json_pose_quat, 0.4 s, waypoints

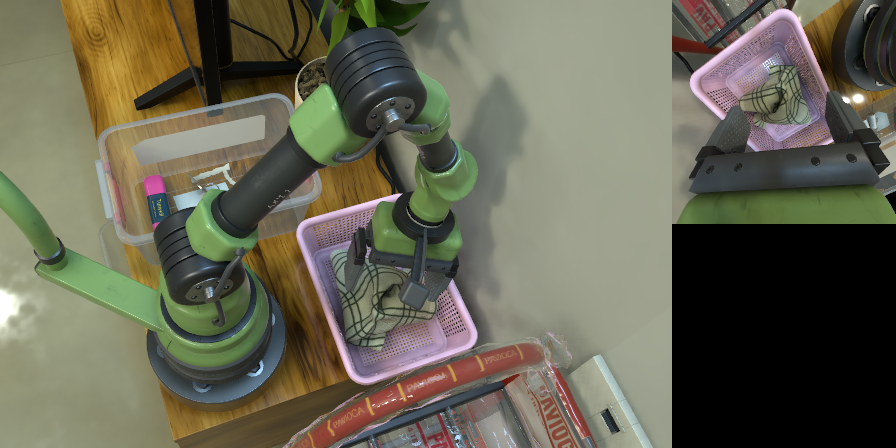R 130 -177 137, -31 5 -95, -38 91 18, 94. Camera -228 -199 888, 46 13 -88, 41 -91 8
{"arm": {"position": [0.130, -0.177, 0.137], "rotation": [0.150, 0.208, -0.965, -0.060], "gripper": 0.094}}

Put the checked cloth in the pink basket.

{"arm": {"position": [0.127, -0.172, 0.171], "rotation": [0.149, 0.206, -0.965, -0.064]}}
